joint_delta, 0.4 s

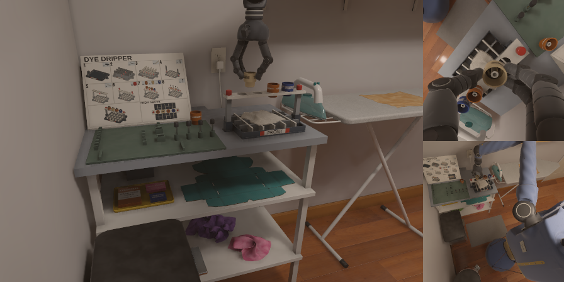R joints 59 125 -96 101 -55 10 123, 104 -947 222, 0 -1 -100, 58 -81 1, 36, tips 0 -30 176, 15 30 178, -15 29 178. Torso joints 924. Base. Camera 619 -34 402, -34 -86 -39, -93 37 0

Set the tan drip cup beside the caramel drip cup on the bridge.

R530512449470514502551485t500511497i500489497m500492498 T501 B500500500
